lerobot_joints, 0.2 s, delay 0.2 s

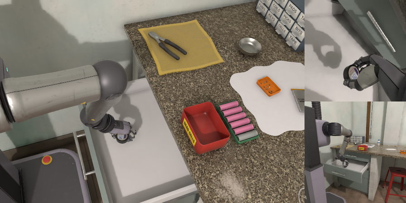R joints 86 -6 20 99 31 57 -20, 399 -23 593, 0 0 -100, 99 -17 0, 41, tips 13 12 105, 18 65 105, 3 67 105, -11 60 102. Torso joints 713. Camera 269 -526 1524, 25 54 -81, 94 -34 7
{"j1.pos": 86.5, "j2.pos": -6.3, "j3.pos": 20.4, "j4.pos": 98.7, "j5.pos": 30.8, "j6.pos": 56.7, "j7.pos": -19.7, "grip.pos": 51, "thumb_x.pos": 13.4, "thumb_y.pos": 12.3, "thumb_z.pos": 104.5, "index_x.pos": 18.3, "index_y.pos": 65.5, "index_z.pos": 105.3, "middle_x.pos": 3.3, "middle_y.pos": 67.0, "middle_z.pos": 105.4, "ring_x.pos": -10.6, "ring_y.pos": 60.0, "ring_z.pos": 102.2, "t1.pos": 712.8}

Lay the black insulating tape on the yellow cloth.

{"j1.pos": 89.7, "j2.pos": -6.3, "j3.pos": 21.9, "j4.pos": 101.5, "j5.pos": 33.3, "j6.pos": 57.1, "j7.pos": -20.3, "grip.pos": 32, "thumb_x.pos": 14.5, "thumb_y.pos": 41.1, "thumb_z.pos": 97.5, "index_x.pos": 17.3, "index_y.pos": 48.6, "index_z.pos": 102.2, "middle_x.pos": 3.9, "middle_y.pos": 55.1, "middle_z.pos": 103.0, "ring_x.pos": -10.4, "ring_y.pos": 57.1, "ring_z.pos": 101.9, "t1.pos": 712.9}
